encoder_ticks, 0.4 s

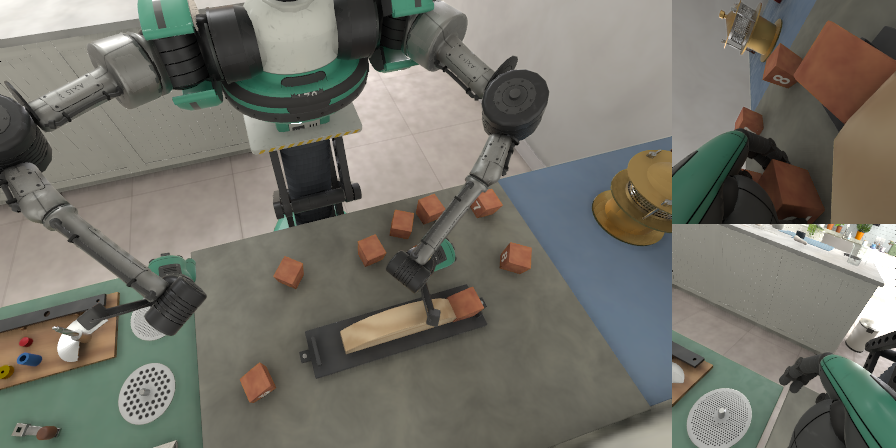R joints 109 55 -126 100 104 -109 -138, 355 -367 137, -2 -36 -93, -100 -7 4, 77, tips 15 1 124, 24 93 126, 6 93 125, -10 40 66, -21 39 60. L joints 92 23 -123 83 93 -105 147, 397 205 31, -41 5 -91, 7 -99 -9, 44, tips 15 -15 124, 23 -74 125, 6 -74 125, -10 -40 63, -21 -39 58. Torso joints 307. Base. Camera 651 -95 759, -49 13 -86, 28 96 -1
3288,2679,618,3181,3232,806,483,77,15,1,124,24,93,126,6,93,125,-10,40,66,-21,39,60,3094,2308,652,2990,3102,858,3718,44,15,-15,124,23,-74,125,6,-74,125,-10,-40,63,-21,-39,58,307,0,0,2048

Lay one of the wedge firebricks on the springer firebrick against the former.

3264,2699,659,3141,3347,867,596,77,15,1,124,24,93,126,6,92,125,-10,40,66,-21,39,60,3111,2325,658,3020,3101,856,3713,29,18,-52,113,22,-55,120,5,-54,119,-9,-40,59,-20,-39,54,308,0,0,2048
